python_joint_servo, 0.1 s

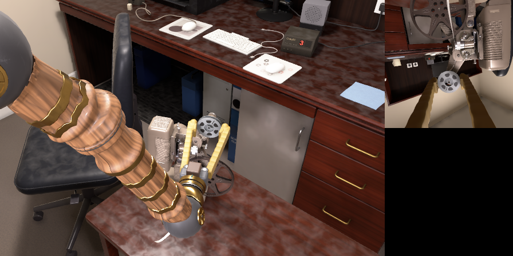R joints 17 44 112 132 73 -162, 1055 -76 336, 88 48 1, -48 88 1, 72. Camera 397 -586 1015, 59 51 -63, 65 -76 0
arm.servo_j([0.293, 0.760, 1.956, 2.308, 1.281, -2.824])
arm.gripper.move(0.072)

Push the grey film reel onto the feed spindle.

arm.servo_j([0.284, 0.764, 1.942, 2.316, 1.270, -2.819])
arm.gripper.move(0.063)
